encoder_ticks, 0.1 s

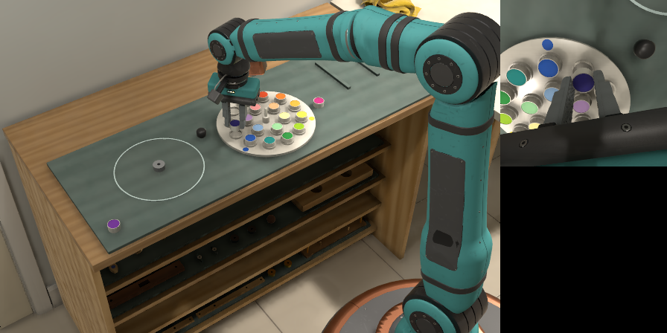R joints -25 4 111 0 65 62, 606 258 61, 0 0 -100, 59 81 0, 25. Camera -590 687 1123, 68 -26 -69, -38 -93 -2
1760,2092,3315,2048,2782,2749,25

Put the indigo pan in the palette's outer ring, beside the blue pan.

1762,2091,3316,2048,2782,2748,15
